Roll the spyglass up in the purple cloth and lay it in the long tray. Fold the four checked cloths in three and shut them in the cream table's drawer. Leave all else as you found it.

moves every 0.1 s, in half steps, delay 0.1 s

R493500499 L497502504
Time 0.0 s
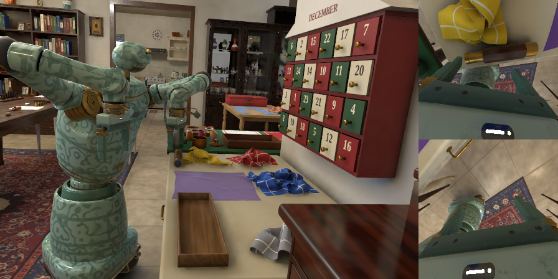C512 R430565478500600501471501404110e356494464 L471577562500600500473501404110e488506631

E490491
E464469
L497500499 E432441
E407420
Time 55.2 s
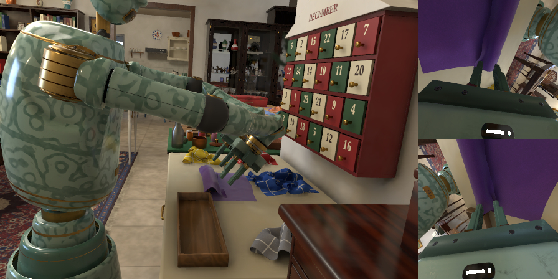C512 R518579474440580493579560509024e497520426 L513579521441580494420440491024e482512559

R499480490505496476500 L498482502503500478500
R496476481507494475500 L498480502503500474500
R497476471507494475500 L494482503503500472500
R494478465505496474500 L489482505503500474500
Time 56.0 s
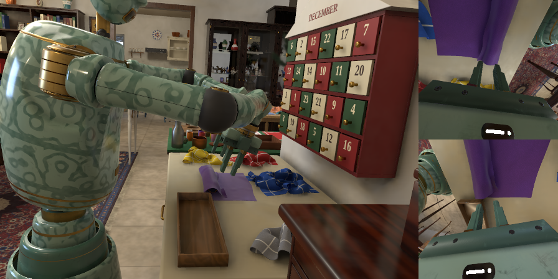C512 R517569463473596497594527518024e499514396 L511571522473596497404473489024e473503576

R487490474501498490500 L484492502501500490500
R491496489500500496500
hold
hold
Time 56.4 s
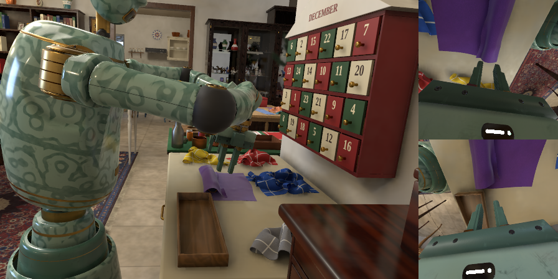C512 R515567458480598498596521520024e498513391 L509569523479598498403479489024e471503578

hold
R496500498500496498536 L496500501
R496498498501492494500 L495500505500500498500
R496494500501488488500 L497502510
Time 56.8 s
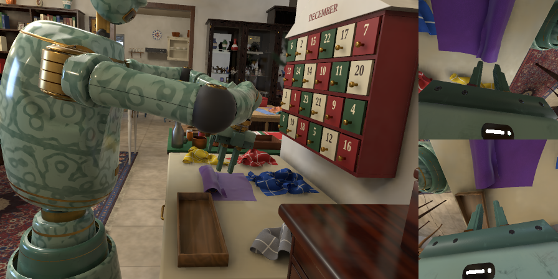C512 R515567458480598497596520521041e498513391 L509569523479598498403479489024e471502579

R494492501500482484500 L496502514500500496500
R494492501500480482500 L496502514500500496500
R494492501500478480500 L496500514500500496500
R494492503500478480500 L496500514500500496500
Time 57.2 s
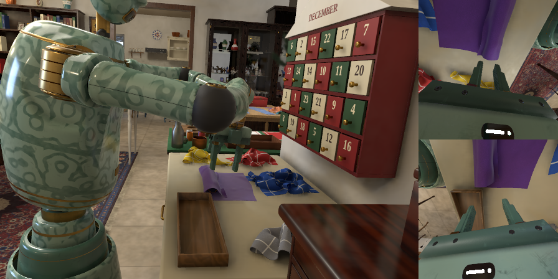C512 R514565458492600496594509533060e498513390 L509569526481598498402481489024e469503581

R493492505500478480500 L496502516500500496500
R493494507502478482500 L496502516500500496500
R493496507502478482500 L496502514500500496500
R493496507500478480500 L497502512500500496500
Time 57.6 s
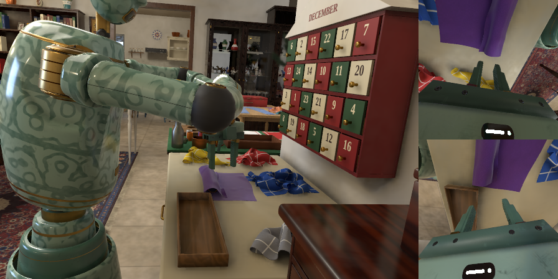C512 R514564459507600497587496548060e497513389 L509570529484599498402484489024e466503584

R493496507500478480500 L496502514500500496500
R493496509500478480500 L496502514500500496500
R493496509502478480500 L497502512500500496500
R493496509502478480500 L497502512500500496500
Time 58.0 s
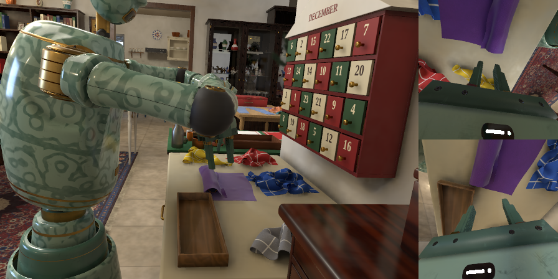C512 R513563460520598499578485560060e497514389 L509570532487599499402487489024e465503585

R493498509500478480500 L497502512500500496500
R493498511496478481500e497532510 L497504512500500496500
R492498513494480481500 L497504510500500496500
R492498513493480479500 L497504510500500496500
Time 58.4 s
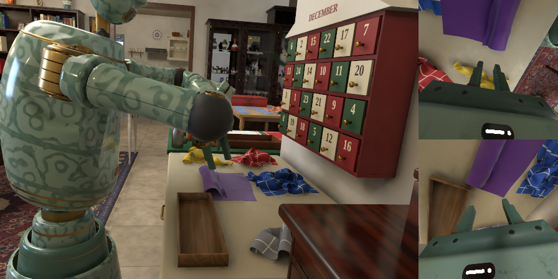C512 R512562463535594503563475573060e497518390 L509571534490599499401490489024e462504588

R492500515491482479500 L497504512500500496500
R492502517488482480500 L497506512500500496500
R491502521488482480500 L499506512500500496500
R489502523488480480500 L499506510500500496500
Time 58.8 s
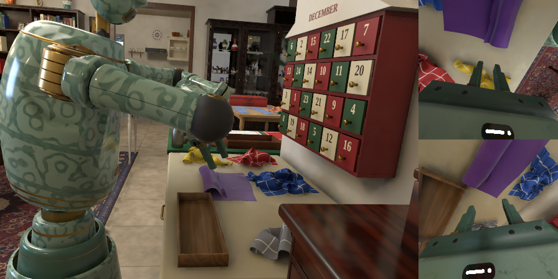C512 R512563466548588501548473583060e498518396 L509571537492600499401492489024e460505590

R489502523491482479500 L497506510500500496500
R489504525491482479500 L497508510500500496500
R486506529490482481500 L499508510500500496500
R486506529488482480500 L499508508500500496500
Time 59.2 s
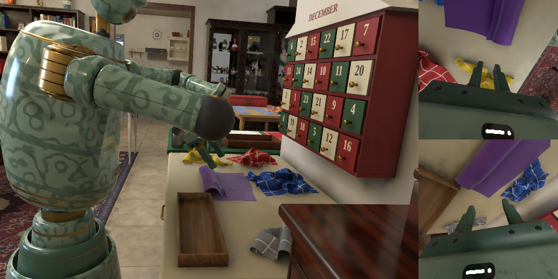C512 R511564471560580502532473591060e499519403 L509573539495600499401495489024e458506591

R486508529488482480500 L499508508500500496500
R488508529488482480500 L497508508500500496500
R488508529490482481500 L497506506500500496500
R488508529490482481500 L497506506500500496500
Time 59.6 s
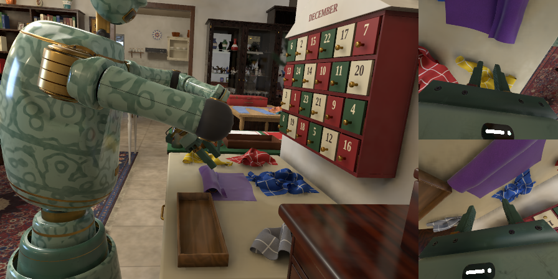C512 R510565476569572504518477596060e499521409 L509574541497600499401497489024e457507592

R489510527489482478500 L497506506
R490510529489484478500e491528521 L498506504500500498500
R490514529489488476500 L498506502
R492518531489492474500 L496504501
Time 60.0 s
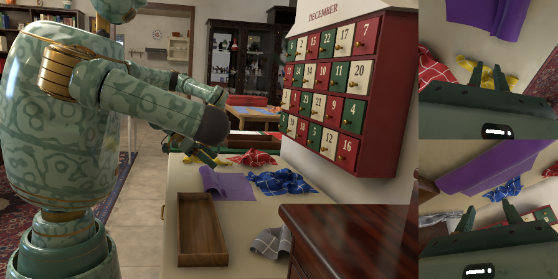C512 R510568484579560509501485599060e496528417 L510576542499600499401499489024e456508593

R492522535489492474500 L496504501
R492524535489492474500 L496504501
R492524531489492472500 L498504502
R493522521491492475500
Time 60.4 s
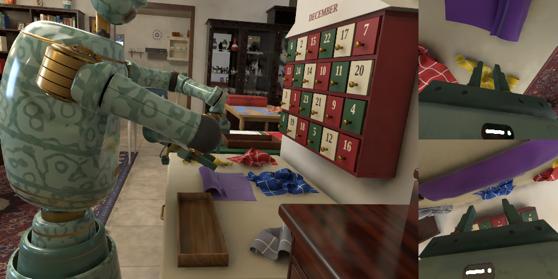C512 R510573491589545509493494600060e493534426 L509576542499600499401499489024e456508593

R495520511492494481500 L496502500
R494518503495496489500
R490518499
R488516497
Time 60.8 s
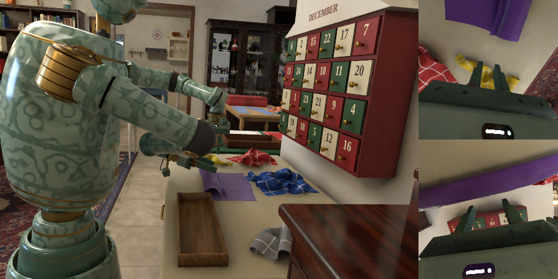C512 R510576494593535511489500599060e491536429 L509577542499600499401499489024e455508593

R488512497
R488508499
R490506499
hold
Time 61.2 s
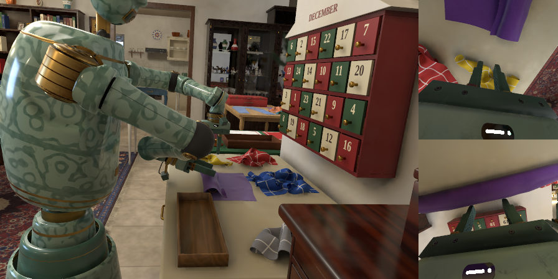C512 R509579494593535511488500599060e490538429 L509577542499600499401499489024e455508593

hold
hold
hold
hold
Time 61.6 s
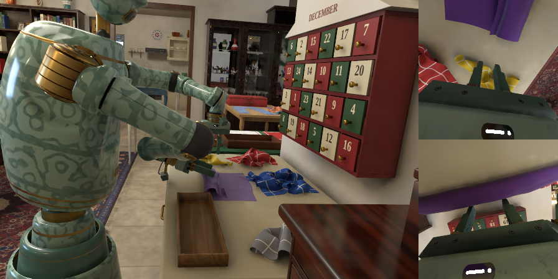C512 R509579494593535511488500599060e490537429 L509577542499600499401499489024e455508593

hold
L496500498
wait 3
R492502497
R494504497
R504506499
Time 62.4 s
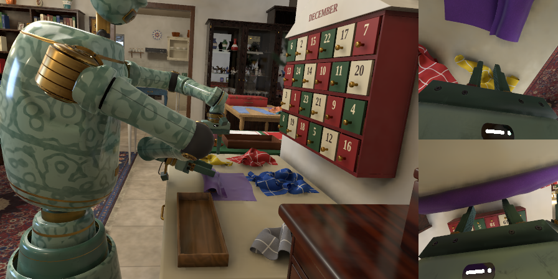C512 R509579494593535511488500599060e490538429 L509577542499600499401499489024e456508593

R516508500500500504500
R522510501499500508500
R522512501
R522514501497502508500
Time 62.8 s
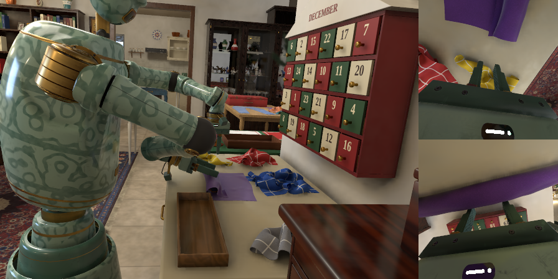C512 R513580494592536511488499599060e492533430 L509577542500600500401499489024e456508593

R522512501497502508500
R522512501497500508500
R522514501497500508500
R522514501497500506500
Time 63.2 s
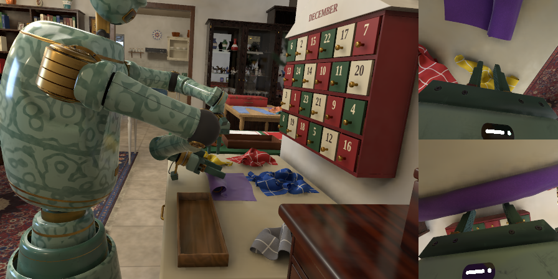C512 R519581495591540511489499599060e494528430 L509577542499600500401499489024e456508593

R520512500497500506500
R510508499
hold
hold
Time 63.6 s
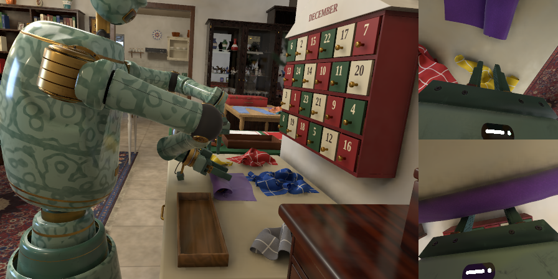C512 R523582495590543511489499599060e495526430 L509577542499600499401499489024e456508593

hold
R506508499498500504500e503482506
R516510500497500506500
R520512500497500506500
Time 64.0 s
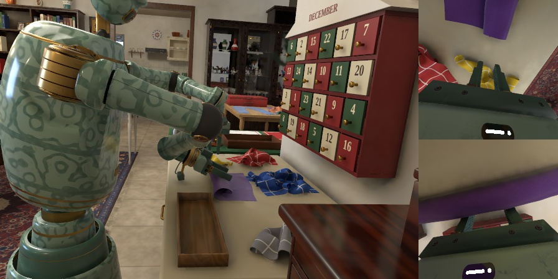C512 R524583496589544510489500599060e495524430 L509577542500600500401499489024e456508593

R520512500497500506500
R520514500497500506500
R520512502497500506500
R522514501497500506500
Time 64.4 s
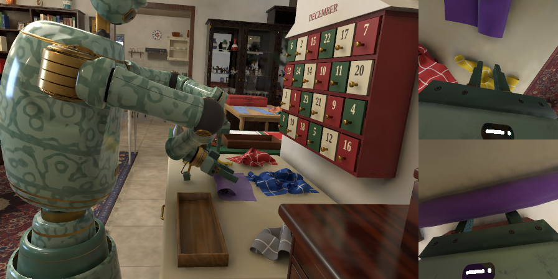C512 R529584496587547510489500599060e496522430 L509577542500600500401499489024e456508593

R520516500499500506500
R510512499
hold
hold
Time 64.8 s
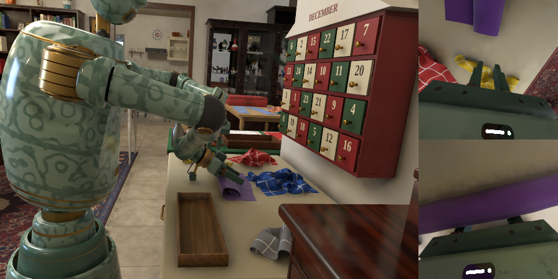C512 R533586497586550510489499599060e496521430 L509577542499600499401499489024e456508593

hold
R496500498498500498500
R496494498
R496484498499500496500
R496476498501500492500
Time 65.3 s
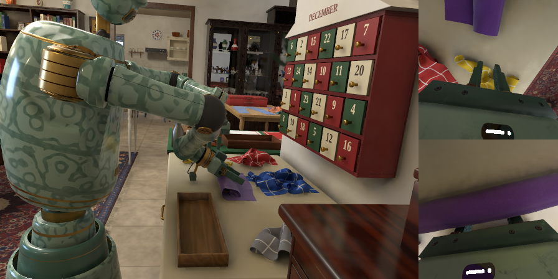C512 R533585497586550510488500599060e496520430 L509577542499600499401499489024e456508593

R494476497501500488500
R490478499502500486500
R486482498502500484500e497500510
R478482497502500484500
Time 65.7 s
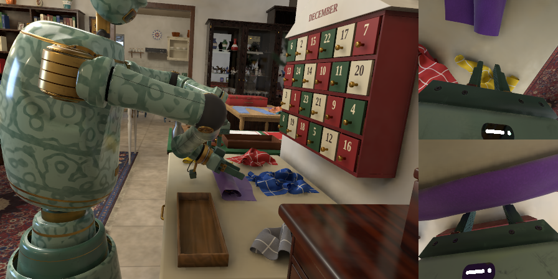C512 R533581496589544511488500599060e496520430 L509577542499600499401499489024e456508593

R472482497502502484500
R467486494502502484500
R461490493502500484500
R461492493502500484500
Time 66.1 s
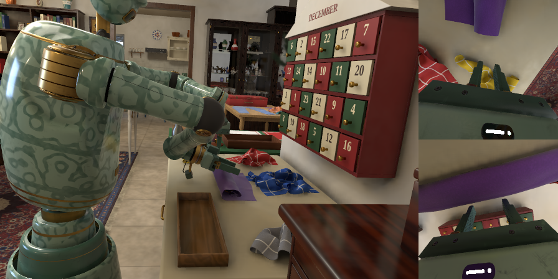C512 R528577496594532511488500599060e495525430 L509577542499600499401499489024e456508593

R467496494501500488500
R476500495501502492500
R486500496
hold
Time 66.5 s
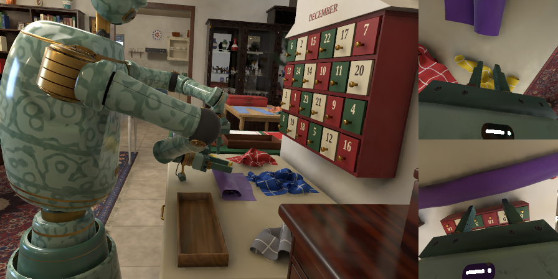C512 R522576495596525511489500599060e493530430 L509577542499600499401499489024e456508593

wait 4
R494502497
hold
hold
hold
R492508497
R488514497
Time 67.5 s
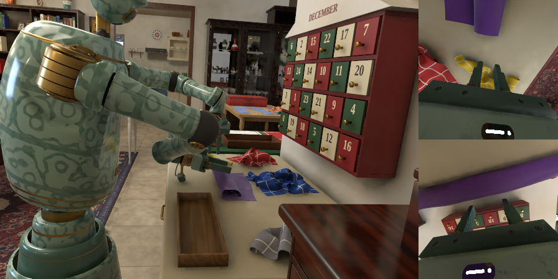C512 R522576495596524511489500599060e493531430 L509577542499600499401499489024e456508593

R488516499
R490514499
R492510497
R496508498
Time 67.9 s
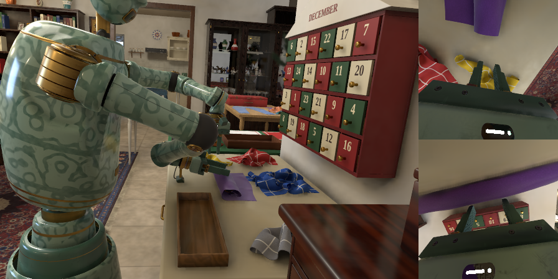C512 R521579495596524511489500599060e492533431 L509577542499600499401499489024e456508593

R506506499500500502500
R518506502499500506500
R524508501499500508500
R526510501499500508500e511460511
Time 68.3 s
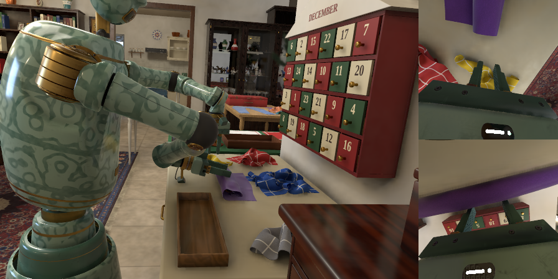C512 R524579495596526511489500599060e493529431 L509577542500600500401499489024e456508593

R526508501499500506500
R524508503499500506500
R524510503499500508500
R524512501497500508500
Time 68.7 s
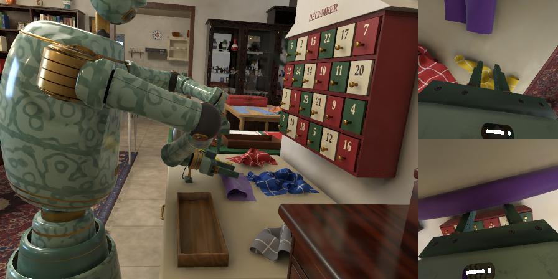C512 R530580496595529511489500599060e494525432 L509577542500600500401500489024e456508593

R524514501497500508500
R524512501499500508500e502494500
R524512501499500508500e501504494
R524512501497500508500e500504496
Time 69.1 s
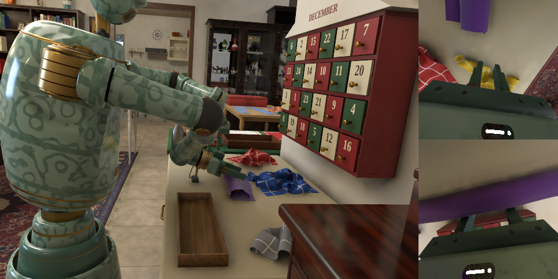C512 R536581497594534511489500599060e495523432 L509577542500600499401499489024e456508593

R524512501497500506500e500498504
R524512501499500506500
R524514501499500506500
R520512500497500506500
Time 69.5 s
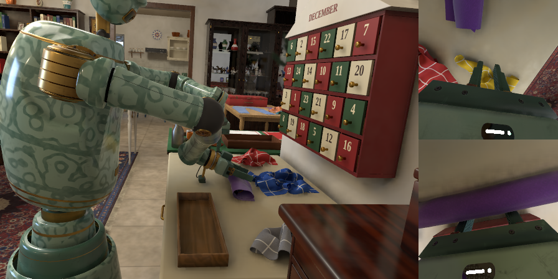C512 R542583497592538510489500599060e496522431 L509577542500600499401499489024e456508593

R510510499
hold
hold
hold
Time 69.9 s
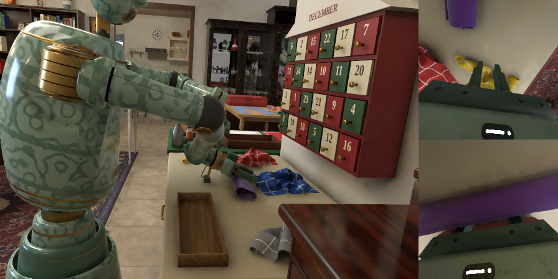C512 R545584498591541510489500599060e496521432 L509577542499600499401499489024e456508593

R494500497
R494492497
R494482499500498496500
R492474499501500492500
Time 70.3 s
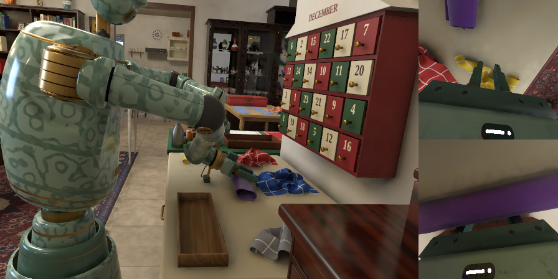C512 R545583498591541510489500599060e496520431 L509577542499600499401499489024e456508593

R488476497501500490500
R482478496502500486500
R474482495502500484500
R467484494502502484500
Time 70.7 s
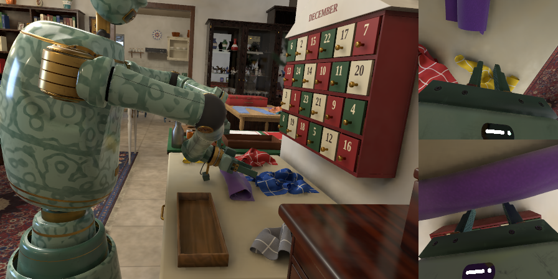C512 R543578498594533511488500599060e496521430 L509577542499600499401499489024e456508593

R459488493502502486500e493514507
R454490494502500486500
R462494495501500490500
R472500495501500494500
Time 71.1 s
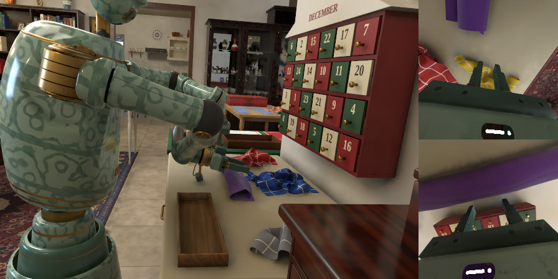C512 R535575497597523512488500599060e495526430 L509577542500600499401499489024e455508593

R484500496500500496500
hold
hold
hold
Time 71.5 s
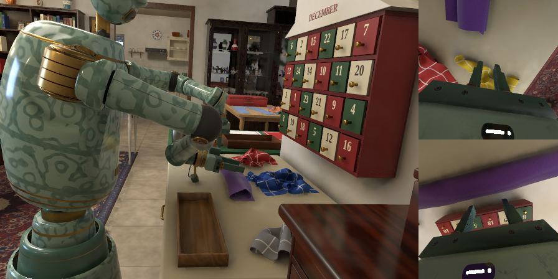C512 R533575496597521512488500599060e494527430 L509577542499600499401499489024e456508593

R482508496500500496500 L496500500500500498540
R470512494501500492500 L496500500500500498540
R474518495 L496502500500500500540
R486518498 L498502500500500500527
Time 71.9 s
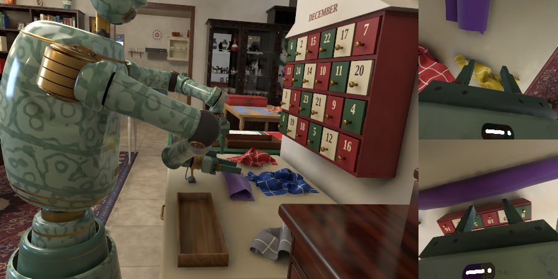C512 R530577496598518512488500599060e493531430 L509577542500600499401500489066e455508593

R492514499
R496508498
R506506499500502502500
R518504500500502504500
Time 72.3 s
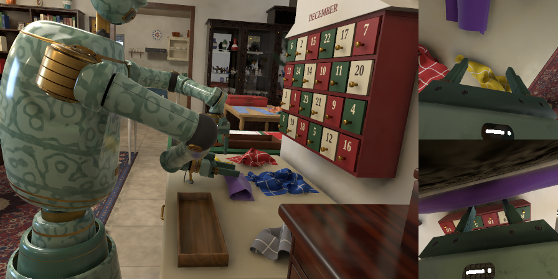C512 R530579496598518511488500599060e492532430 L509577542500600499401500489084e455508593

R524504503500500504500
R524504501500500504500
R522504501499500506500e506472515
R522504503499500506500
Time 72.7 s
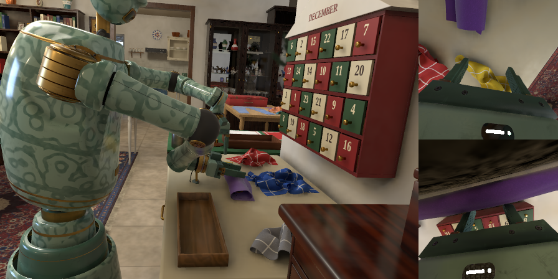C512 R536580497597521511489500599060e494528431 L509577542500600499401500489084e455508593

R522504503499500506500
R524504501e501492504
R524506501500500504500
R522508501497500506500e498502502
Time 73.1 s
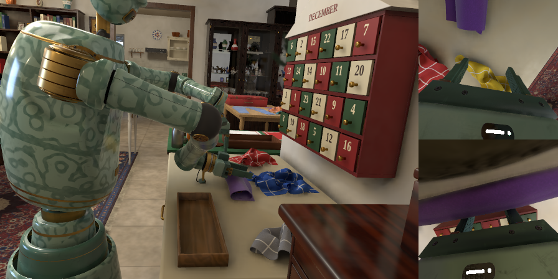C512 R542581497596524511489500599060e494526432 L509577542500600499401500489084e455509593

R522506501499500506500
R522506501499500506500 L496500500
R522506503
R520506500500498504500
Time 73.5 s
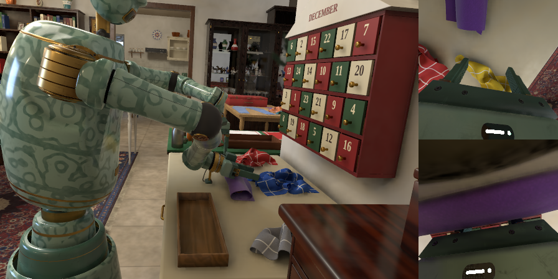C512 R547582498595528511489500599060e494525432 L509577542500600499401500489084e455508593

R510504499
R502500498500500502500
R496500498
hold
